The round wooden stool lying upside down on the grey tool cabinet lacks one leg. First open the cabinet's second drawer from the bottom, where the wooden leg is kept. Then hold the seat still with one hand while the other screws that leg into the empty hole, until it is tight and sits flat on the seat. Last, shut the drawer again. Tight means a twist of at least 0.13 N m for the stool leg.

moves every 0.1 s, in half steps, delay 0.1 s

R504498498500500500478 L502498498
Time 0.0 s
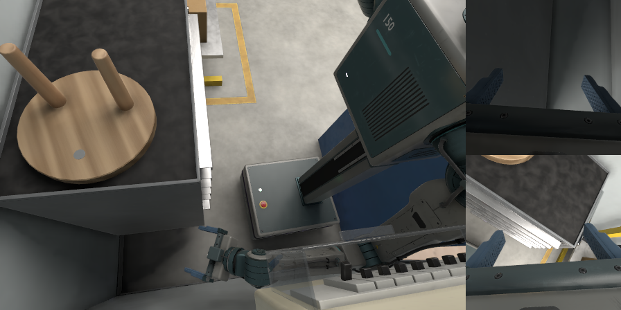C566 R504567426439578485437464569110e583567501 L490690259423559522472500404110e620676255

R498500494498498502500
R492506486498494502500e480520498
R484512478496490504500e452554495
R478518472494488504500e442564493
R472522462492486506500e428582487
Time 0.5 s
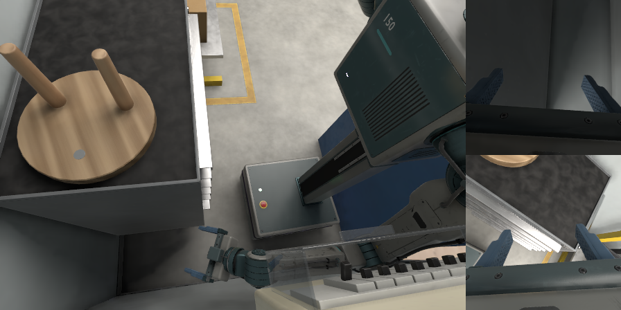C566 R503569425439577482436465568088e580570500 L490690259423559522472500404110e620676255

R466524456490484506500e424586481
R459528448488482506500e410602469
R453532441486480508500e399618455
R445538431484480508500e387636437
R437542423480482508500e383648415
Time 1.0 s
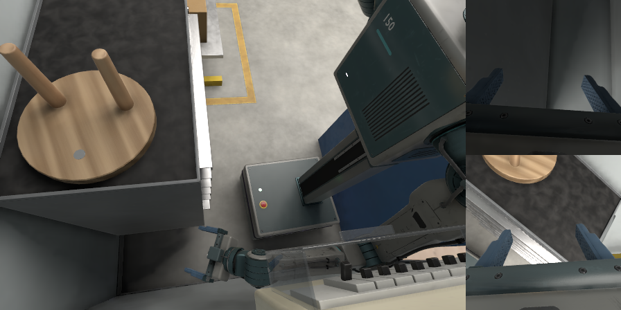C566 R495574416438572469430467563088e564588496 L490690259423559522472500404110e620676255

R429544413478484508500e377660389
R425548405476486506500e380664367
R423550397474488504500e390662341
R421552391474492500500e402656323
R421554387474496498500
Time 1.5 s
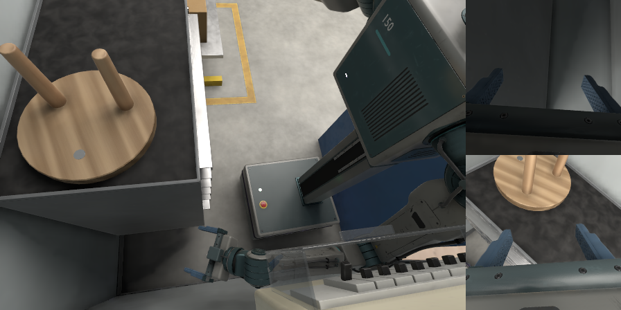C566 R480584398440563452424473560088e541618475 L490690259423559522472500404110e620676255

R421554387474498496500
R425554389476502492500
R429550395478504490500
R435548401482504490500
R441544409484504490500
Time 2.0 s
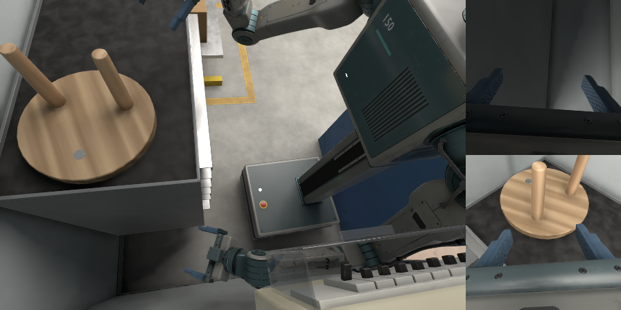C566 R464595377442557441423487563088e528642438 L490691259423559522472500404110e621676255

R447540419486506492500
R453534429488506492500
R459528438492506494500
R465522448494504496500
R470518456496504496500
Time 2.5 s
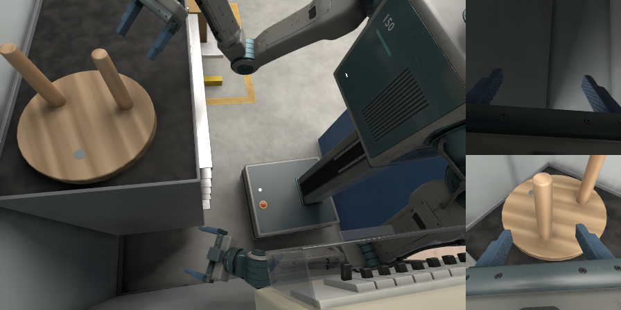C566 R453603361443555438425497566088e526651409 L490691258423559522472500404110e621676255

R476516464496504496500
R482510474
R490506484
hold
hold
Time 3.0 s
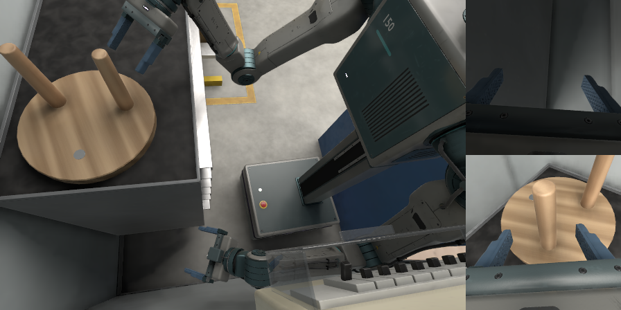C566 R449606356444555438426500567088e527652401 L490691258423559522472500404110e621676255

hold
hold
hold
R504496502
R506494502
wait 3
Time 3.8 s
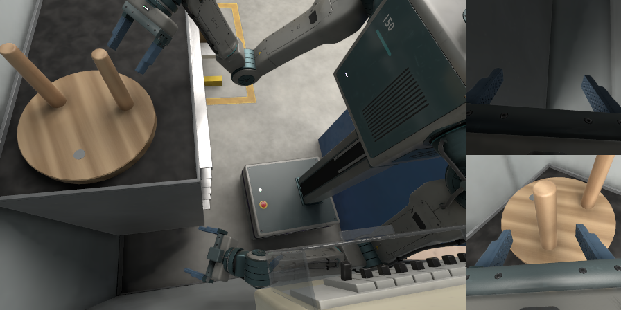C566 R449605356443555438426500568088e527652401 L490691258423559522472500404110e621676255

R500498500500500500492
R492508492
R480518480500500500479
R464532466
R453542455500500500472
R453544455
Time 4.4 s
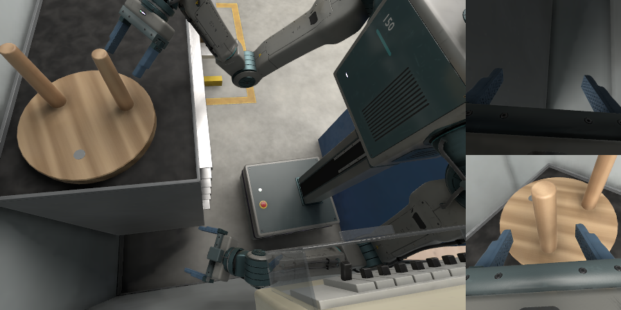C566 R446608353443555438426500568078e527652398 L490690259423559522472500404110e621676255

R458540456500500502495
R468532464
R474524472
R484514482
hold
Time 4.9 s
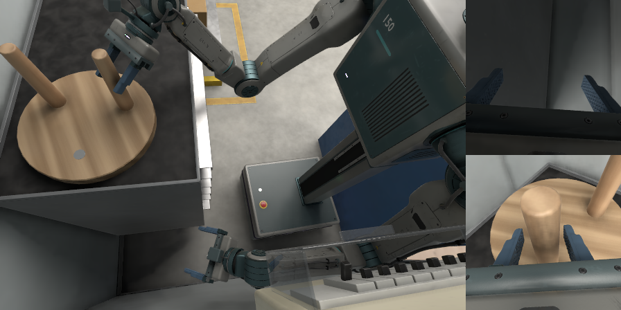C566 R438616345443555438426500567055e529653389 L490691258423559522472500404110e621676255

hold
R502498500500500500460
R504498502500500500460
R504498502500500500460
R502496502498500500460
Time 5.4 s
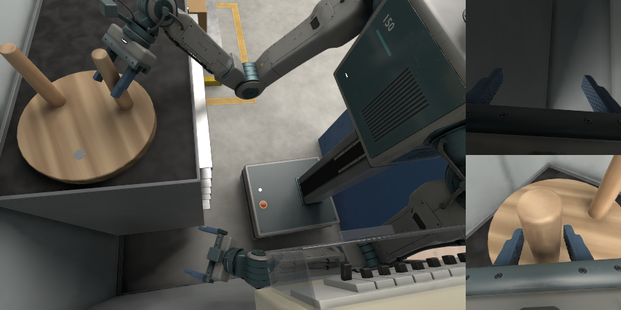C566 R437617344443555438426499568051e529653388 L490691258423559522472500404110e621676255

R504496500498500500464
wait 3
R506496506500496500500
R508496512500492500500
R512496520500486500500
R516496528500480498500
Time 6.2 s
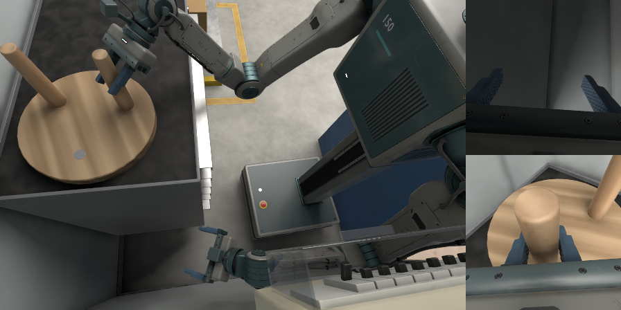C566 R437617344443554438426499567035e529653388 L490691258423559522472500404110e621676255

R518498536500478498500
R518496540500478500500
R518496540500478498500
R516496540500480498500
R516496534500484498500
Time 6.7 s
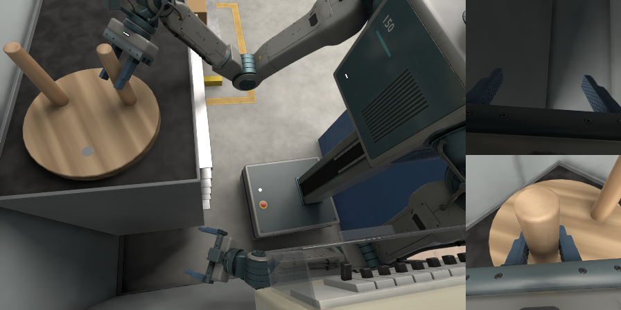C566 R439617348452554431418499557036e527652398 L490691258423559522472500404110e621676255

R514496528500488498500
R510496522
hold
hold
hold
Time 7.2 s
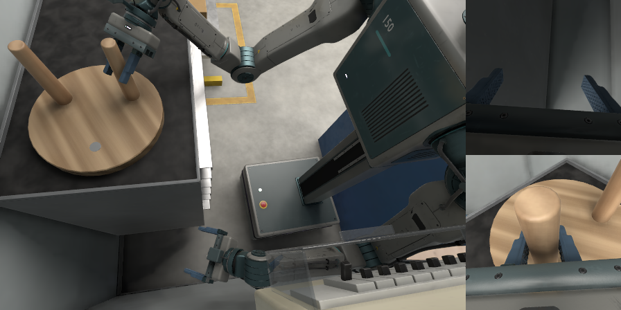C566 R440617352457554428414499550035e526651404 L490691258423559522472500404110e621676255

hold
hold
R504496508498500498533
hold
hold
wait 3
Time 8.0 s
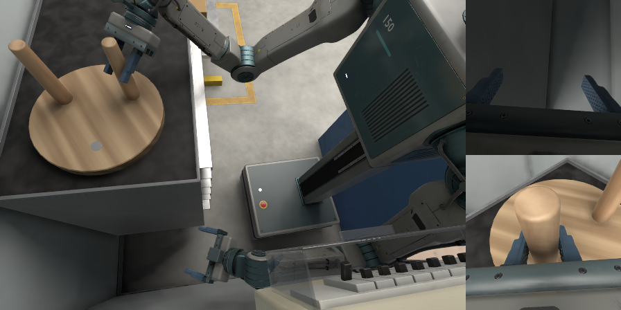C566 R441617352458554428413499550046e526651404 L490691258423559522472500404110e621676255

hold
hold
R506492506 L502498500
R514482520
R526466542
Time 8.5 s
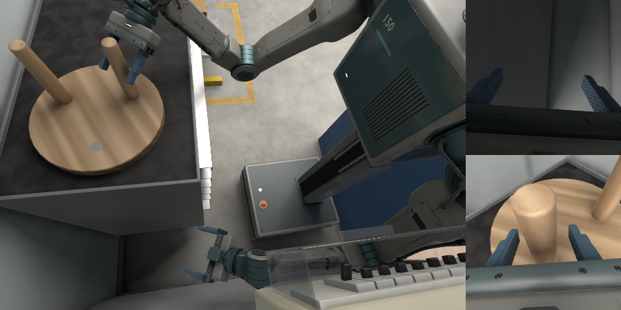C566 R441617353458554427413500550068e526651405 L490691258423559522472500404110e621676255

R541452564498502498500
R549452563490506490495
R553466549478514480500
R554482527466520468489
R556496511456526460500
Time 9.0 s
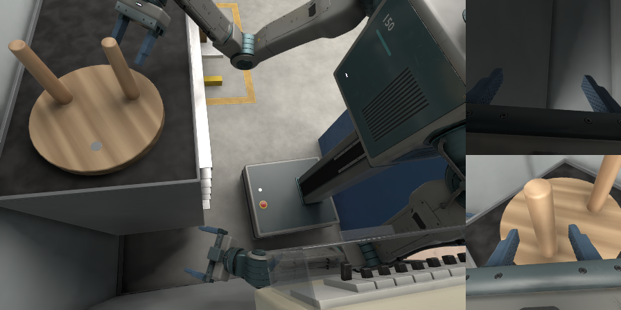C566 R447610363458553426415506552068e527650418 L490690259423559522472500404110e621676255

R560500503447530455500
R568506501445530451500
R576510501443528447500
R584514499443524445500
R590520497441520443500
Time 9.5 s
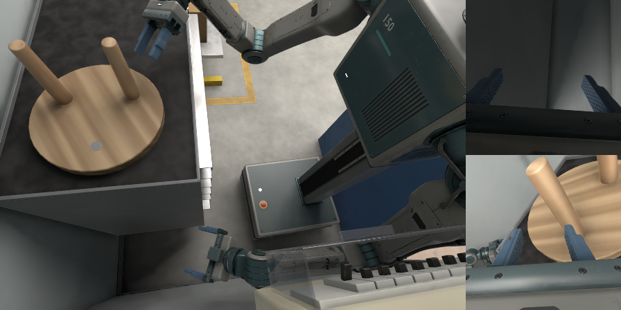C566 R459610364457540419434548558057e539656431 L490691259423559522472500404110e621676255

R598524495441516441500
R606532495441514441500
R616538495443510441500
R622550495445510441500
R624560497447508443500
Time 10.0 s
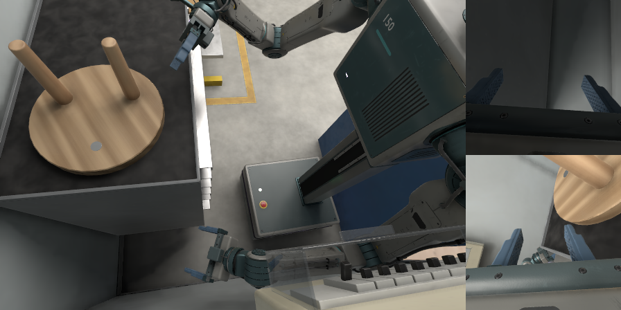C566 R478616363459523412468587537057e561661446 L490691259423559522472500404110e621676255

R616568501453508449500
R600572505462508456500
R580572509470508464500
R562570509476508470500
R552576513478510472500
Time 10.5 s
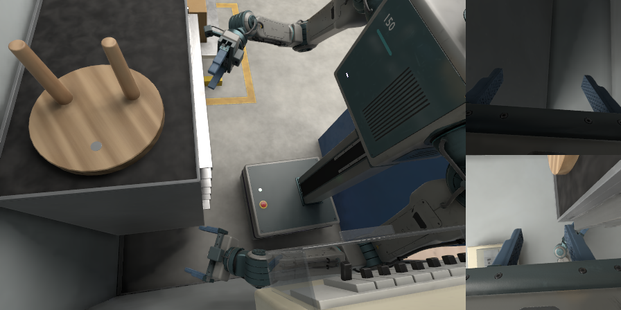C566 R499629364459509409502600509057e592662457 L490690259423559522472500404110e621676255

R548592517478512468500
R546614525476516460500
R542636534471520452500
R536650538467522444500
R530654538461524438500
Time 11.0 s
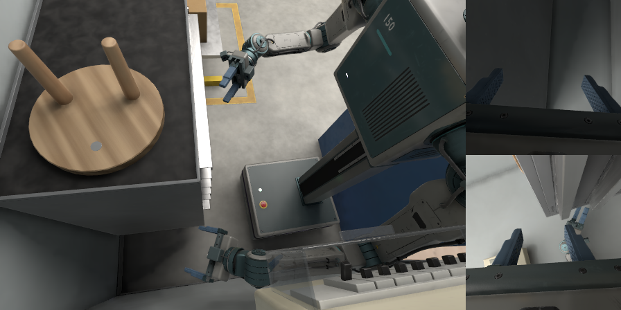C566 R509648368452504412525596491057e614661456 L490690259423559522472500404110e620676255

R524650536457522436500
R520642534453522437500
R516630530451522437500
R514620528449522439500
R510610526447522441500
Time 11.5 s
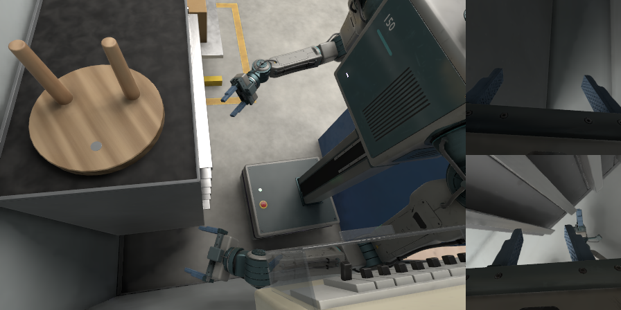C566 R513678375441502420558571459057e631662446 L490691259423559522472500404110e620676255

R508604524445520443500
R504598522441520445500
R500594520439522447500
R498588520437522449500
R496586520437522451500
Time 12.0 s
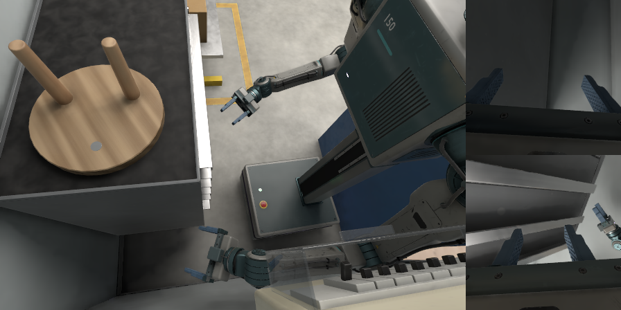C566 R514699379430498429569523431057e635665435 L490690259423559522472500404110e620676255

R494584518437522453500
R492582518435522455500
R490582518436524457500
R488582518434524457500
R486582518432524459500
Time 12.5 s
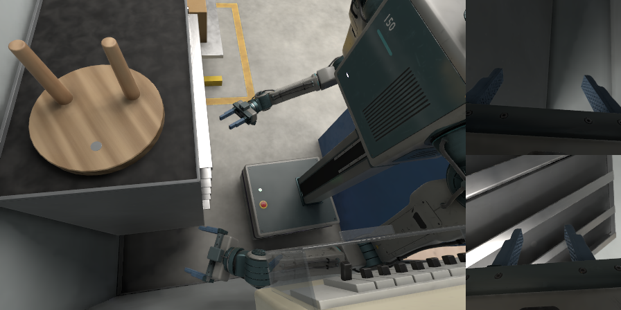C566 R513716383419494442557470423057e633670425 L490690259423559522472500404110e620676255

R486582516432524461500
R484582516432526463500
R482584516432526463500
R480586516430528465500
R480590516430528465500
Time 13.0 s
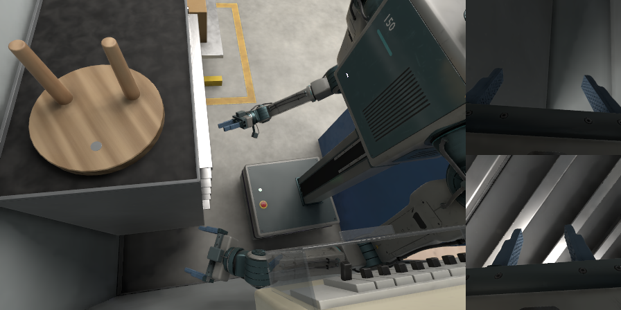C566 R509732386409495460530425442057e626674416 L490690259423559522472500404110e620676255

R478590516432528467500
R476588514436528469500
R474584514444526471500
R476576512452524475500
R480562512462518480500
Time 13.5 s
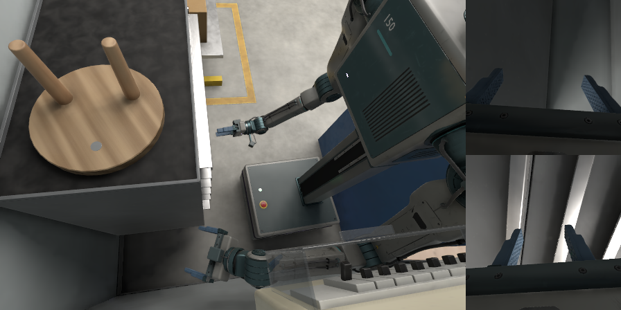C566 R505750389402501478503402479057e614678407 L490690259423559522472500404110e620676255

R484546510474514484500
R490530506484510490500
hold
R498506502496502498500
hold
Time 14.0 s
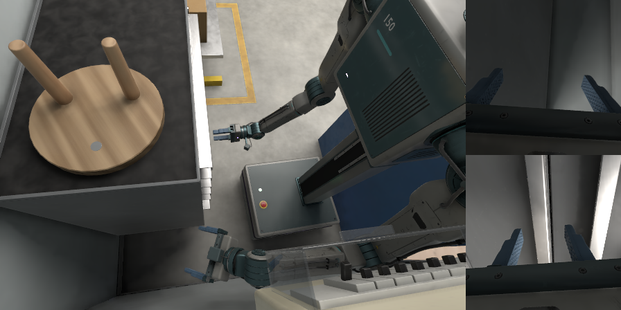C566 R502760391401508487492400498057e605679404 L490691259423559522472500404110e620676255

hold
hold
hold
hold
R486500498500500500497
R470502496
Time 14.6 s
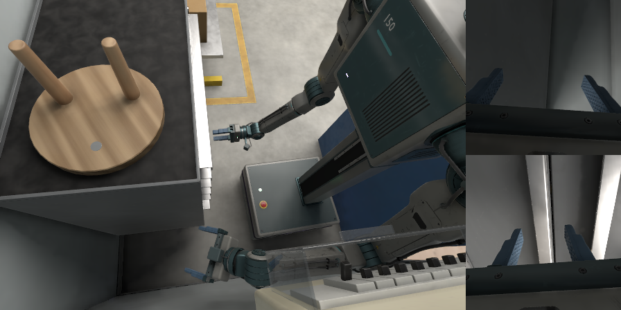C566 R501760391401508487492400499057e604679404 L490690259423559522472500404110e620676255

R452504495
R446504493 L500498500
R444504493
R444504493500500500497
R450502495
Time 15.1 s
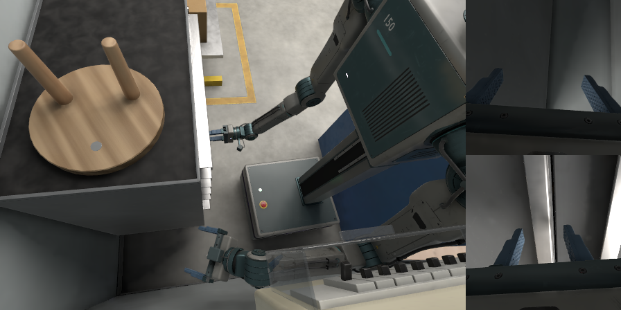C566 R491761390401508487492400499051e592679402 L490691258423559522472500404110e620676255

R458502494
R472500498
hold
hold
R500498500500500500460
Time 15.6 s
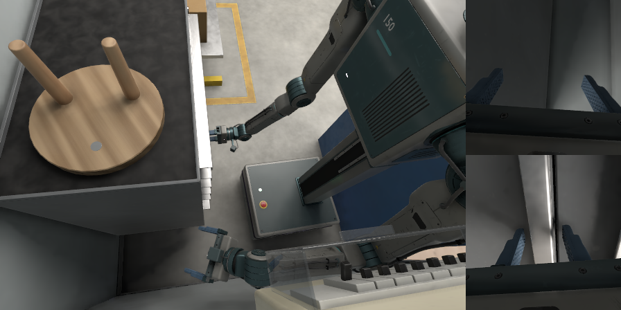C566 R485762389401508487492400499051e585679401 L490691258423559522472500404110e620676255

R502498500500500500460
R502498500500500500460
hold
R502498500500500500460
R500496500500500500471
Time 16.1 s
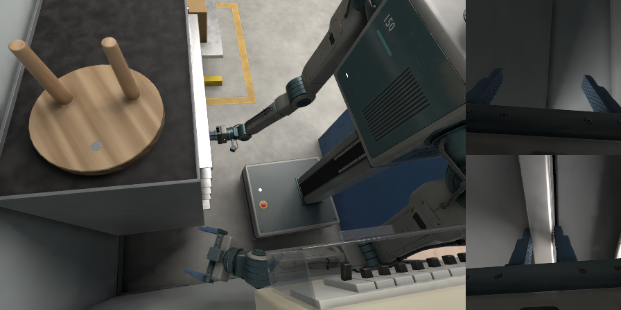C566 R485762389401509487492400499028e585679401 L490691258423559522472500404110e620676255

R500496500
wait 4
R500496500
R498496500
hold
hold
R514496502
R530496504
R558496507
R584496511
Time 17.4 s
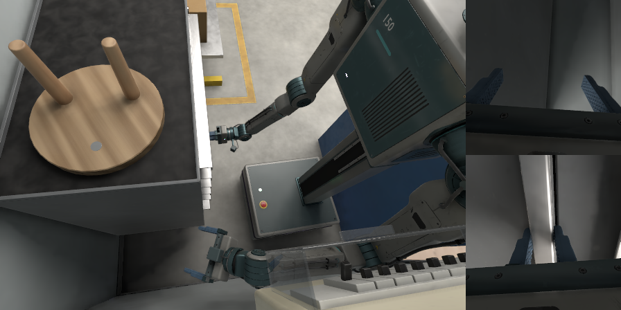C566 R486762389401508487492400499028e586679401 L489691259423559522472500404110e620676255

R610496513
R624496515
R628496517
R628496517
R628496517
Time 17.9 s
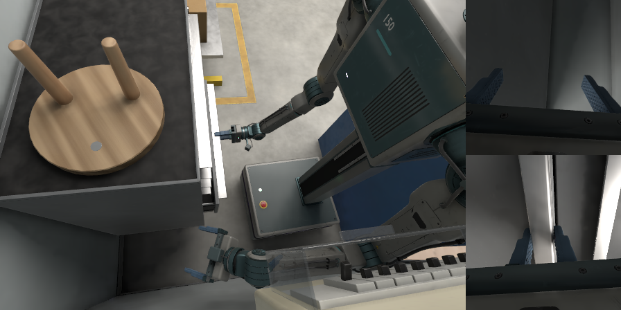C566 R506762392401509487492400499028e606679404 L490690259423559522472500404110e621676255

R630496517
R630496517
R630496517
R630496517
R626498517
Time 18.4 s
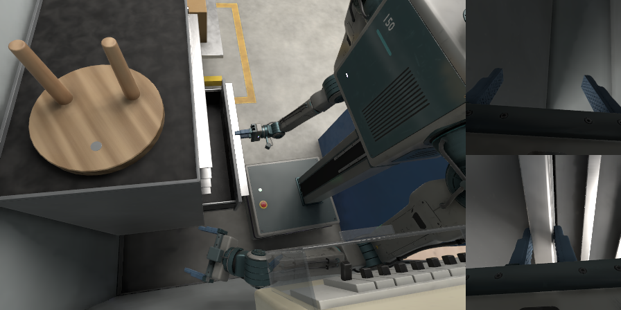C566 R531762395401509487492400499028e624676407 L490690259423559522472500404110e620676255

R614498515
R600498513
R578498511
R556498507
R532498506
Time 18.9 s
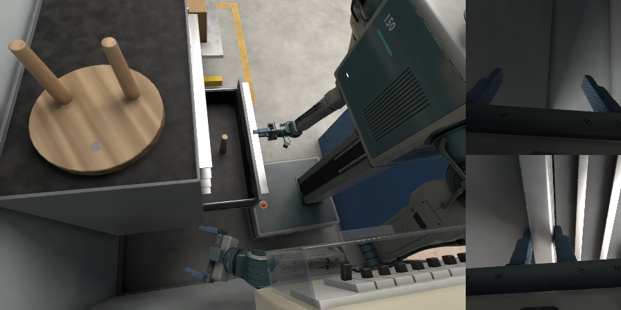C566 R553762398401507487493400499028e635672408 L490690259423559522472500404110e620676255

hold
hold
hold
hold
R500498500502500496522
hold
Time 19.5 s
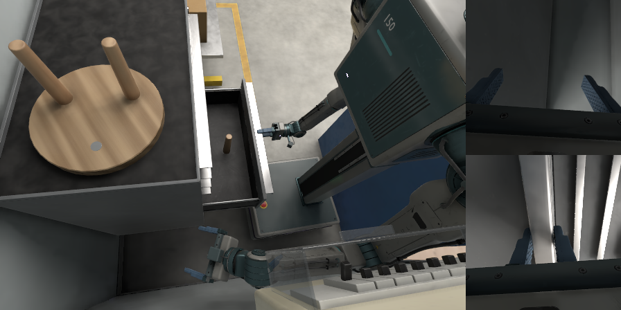C566 R557762398401507487493400499027e636671408 L490691259423559522472500404110e620676255

hold
hold
R504500502
hold
R506498502
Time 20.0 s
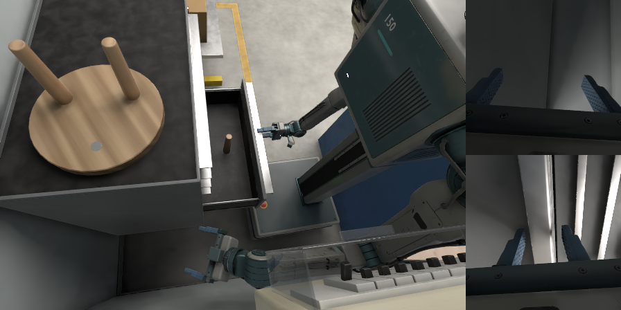C566 R557762398401508487492400498049e638671408 L490691258423559522472500404110e620676255

R520498502
R540494506500500498519
R564482507504500492500
R578468509508498484500
R570444507516496474500
